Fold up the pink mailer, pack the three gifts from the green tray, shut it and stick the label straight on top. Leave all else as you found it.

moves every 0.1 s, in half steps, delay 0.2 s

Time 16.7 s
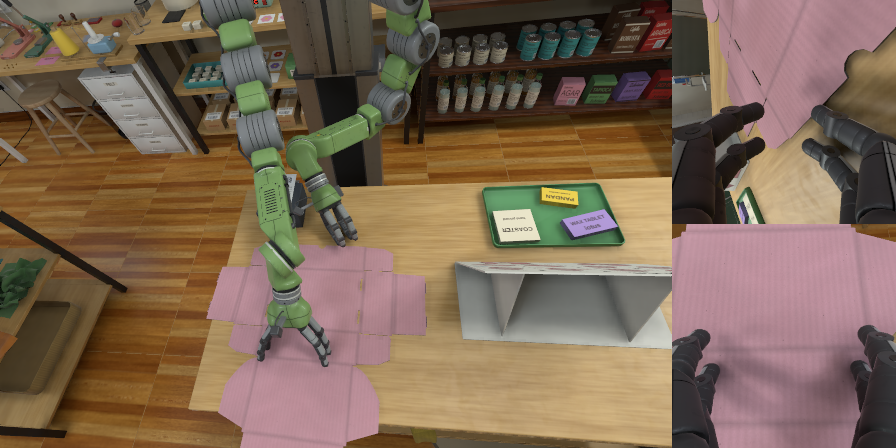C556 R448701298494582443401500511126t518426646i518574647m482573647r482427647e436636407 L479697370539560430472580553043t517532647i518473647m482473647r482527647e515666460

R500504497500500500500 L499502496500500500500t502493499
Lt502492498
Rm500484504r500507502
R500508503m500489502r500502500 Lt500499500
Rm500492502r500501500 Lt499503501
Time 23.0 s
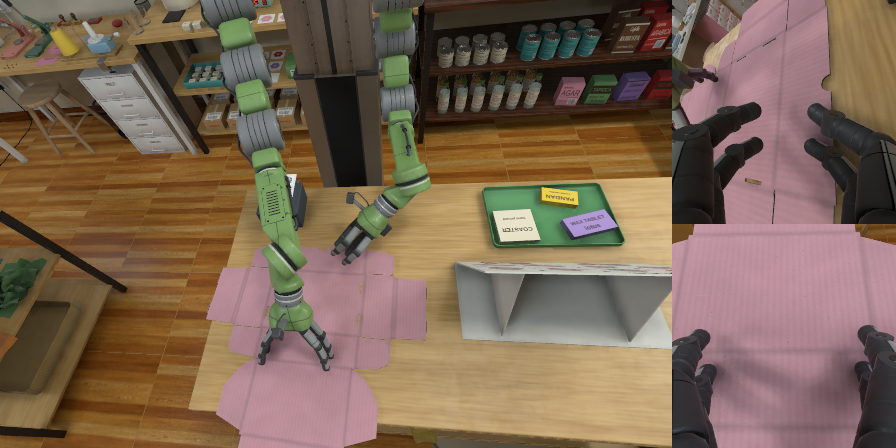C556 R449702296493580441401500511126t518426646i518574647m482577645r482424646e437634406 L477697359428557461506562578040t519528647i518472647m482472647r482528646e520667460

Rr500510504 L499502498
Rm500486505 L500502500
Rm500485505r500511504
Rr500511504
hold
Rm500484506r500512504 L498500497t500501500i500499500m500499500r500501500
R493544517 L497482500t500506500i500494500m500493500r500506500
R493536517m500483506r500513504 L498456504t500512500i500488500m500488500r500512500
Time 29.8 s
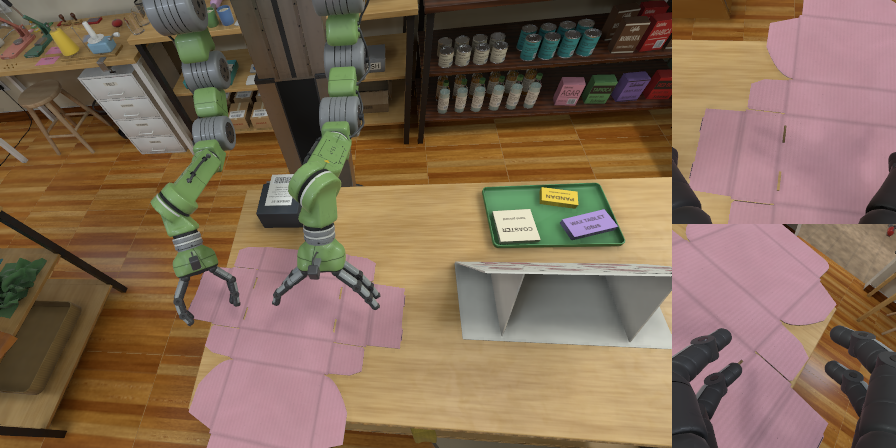C556 R397682326526563426428461442079t518449647i518544647m482542647r482455647e388661445 L468674317496587450400500509126t518600627i518398629m482398629r482602628e483641422

R469506561468436524500t500509500i500488500m500488500r500512500 L426556544545506495500
R477510558469438522500t500509500i500489500m500495500r500512500 L426556544547508494500
R480510558469438522500t500509500i500495500m500495500r500505500 L429556545545508495500
R480510558468436524500t500512500i500496500m500497500r500505500 L437556539538506495500
R481508557468436524500t500502499i500497499m500496499r500504499 L454560532529504497500
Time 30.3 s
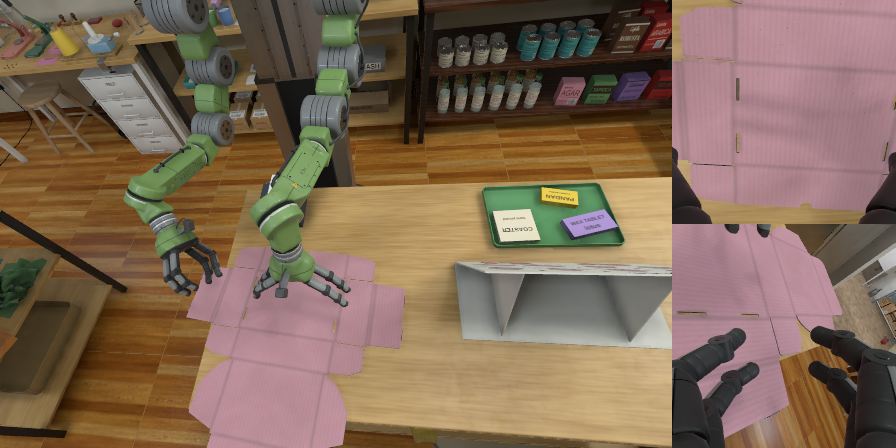C556 R390683341554551433478432430051t518463647i518530647m482531647r482469647e383665455 L449690329499599489401501516126t518600627i518398629m482398629r482602628e473631412

R481508557470438523500t500510498i500483496m500483496r500518496 L473566521519504499500
R481508557470438523500t500503500i500499500m500499500r500501500 L491570508
R481508557470436523500t500504501i500503501 L502558503
R483508556470436523500t500501501 L504540502
R483508556470436523500 L504528502
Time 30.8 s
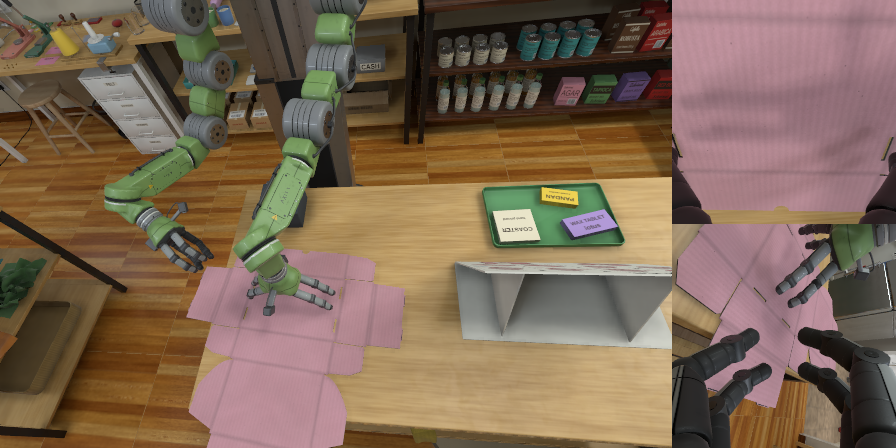C556 R386685355573549453525416451037t518471646i518524646m482524646r482476646e377664452 L444706333500600501402500518126t518600627i518398629m482398629r482602628e467629405

R483508556470438523500 L502526503
R487506541478454518500 L491520508498496501500
L478518518500492500500t501501500
L467520523502488499500
L464518525502488499500e483514514
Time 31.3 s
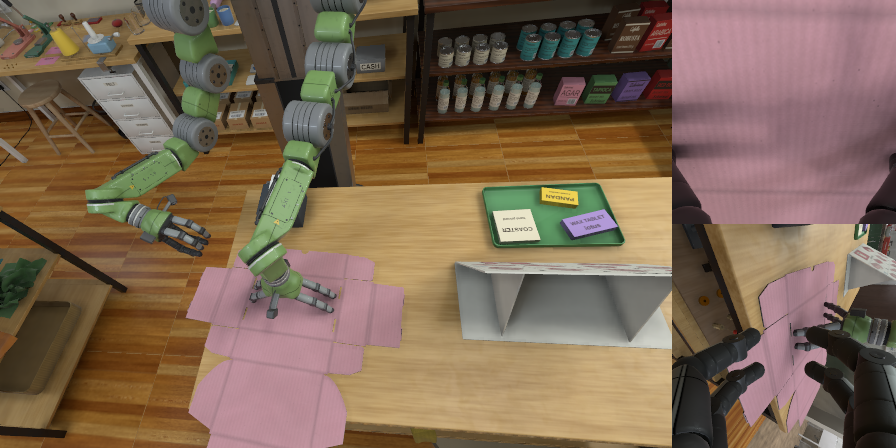C556 R383687367580554476553416486040t518472647i518528647m482528647r482473647e373661447 L441709334500600499401500515126t518601627i518397628m482397628r482603628e466629405

L462518529500488500500m500501501r500499501
R500498503 L463518531502488499500i500501501
R500498503 L474518525502490499500t500499500m500502502r500498501
Li500502502m500503502
L498502511i500503502r500498501
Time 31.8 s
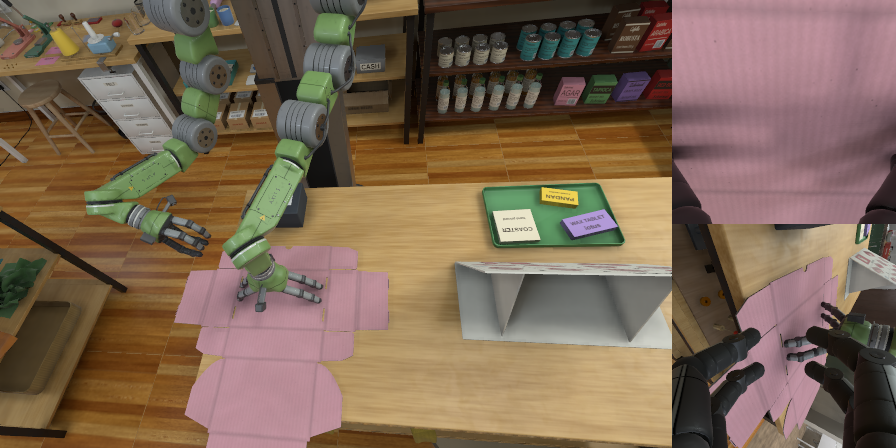C556 R383687367580554476553416485040t518472647i518528647m482528647r482473647e373661447 L433709338500600499400500506126t519602627i518396627m482395627r482603628e462631407

L501480509i500504503m500504503r500499501
L500462507
L501446504r500501499
L503458505i500499499m500499499r500501499
Lm500498499
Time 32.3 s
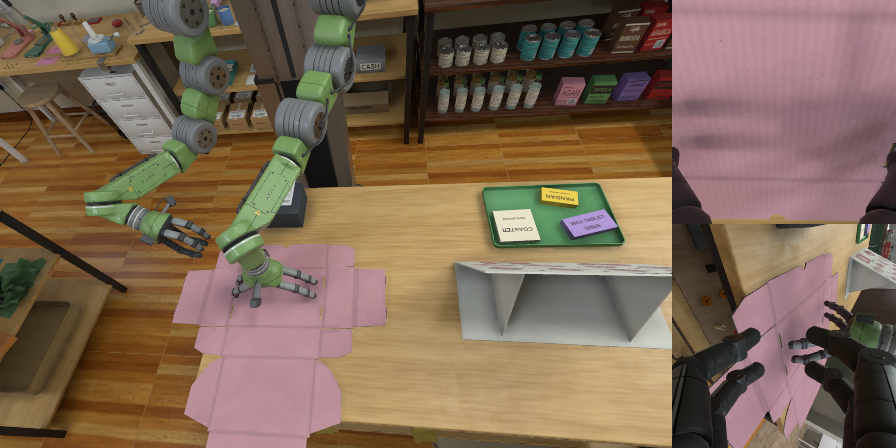C556 R382688366580554476552416485040t518472647i518528647m482528647r482473647e373662447 L432703339500600500400500506126t519601627i518399630m482399630r482601629e463629409

Li500498499
hold
hold
L502498503
hold
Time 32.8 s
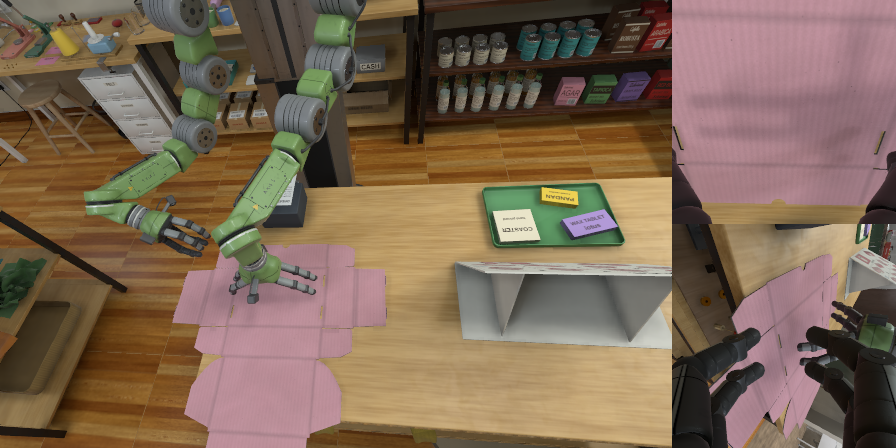C556 R383687366580554476552416485040t518472647i518528647m482528647r482473647e373661447 L432700339501600500400501506126t519601627i518397628m482397629r482601629e463628409

R505496507
hold
hold
hold
Li500501500m500501500
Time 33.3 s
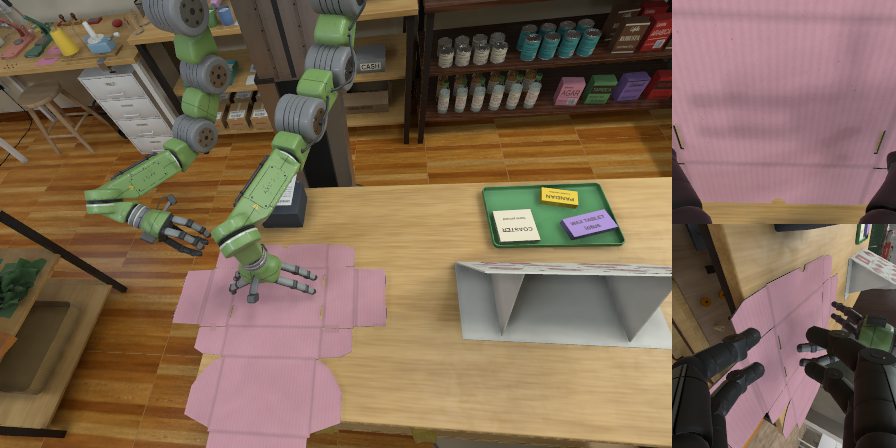C556 R383687367580555476553416485040t518472647i518528647m482528647r482473647e373662448 L432700339500600500400500506126t519601627i518397629m482397629r482601629e463628410

Lt500496505i500506505m500506505r500496504
Lt500487512i500515511m500515511r500486510
Lt500478517i500523515m500523515r500477515
Lt500478515i500523514m500523514r500477514
Lt500485508
Li500508504m500508504r500492504
hold
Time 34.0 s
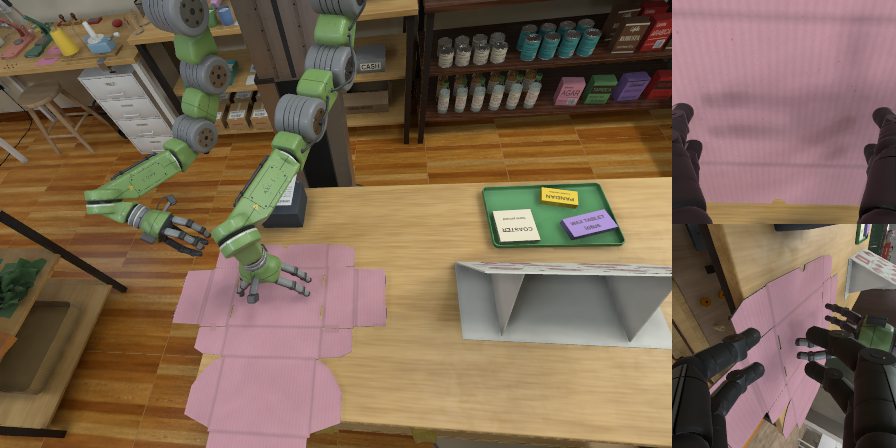C556 R383687367580555476552416485040t518472647i518528647m482528647r482473647e373662448 L432700339500600500400500506126t519576646i518423645m482423645r482578645e463628410

hold
R504520502500494497500 L506488464480500502500
R507542500498488494500 L512478423458500503500
R509552499499488491500 L514474405448500502500
R506550498498488494500 L514474405446500503500
